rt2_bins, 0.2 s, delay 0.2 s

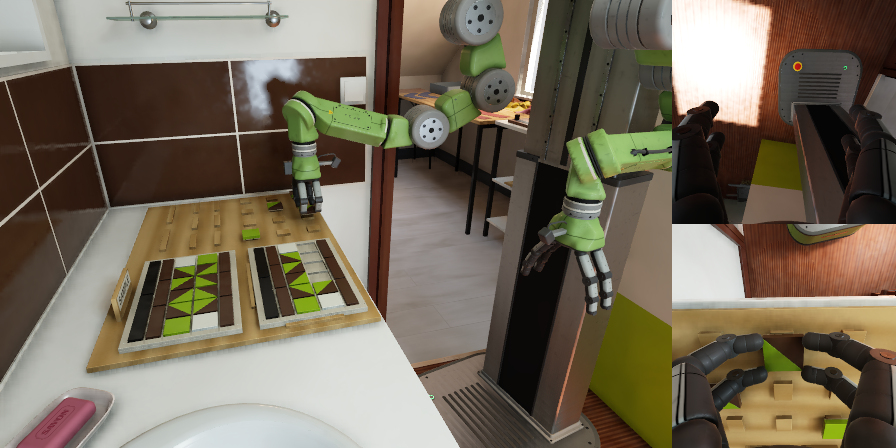R 456 -310 35, 0 0 -100, 16 99 0, 34, tips 18 -26 130, 18 24 130, -18 25 130, -18 -25 130. L 125 199 6, 0 0 -100, 0 -100 0, 126, tips 18 74 147, 18 -74 147, -18 -74 147, -18 74 147. Base. Camera 804 660 456, -37 -83 -41, -91 41 -2

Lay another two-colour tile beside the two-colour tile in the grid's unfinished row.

0 138 162 132 129 126 173 216 128 128 128 128 128 128 128 128 128 128 128 128 128 128 128 128 128 128 0 128 128 128 128 128 128 128 128 128 128 128 128 128 128 128
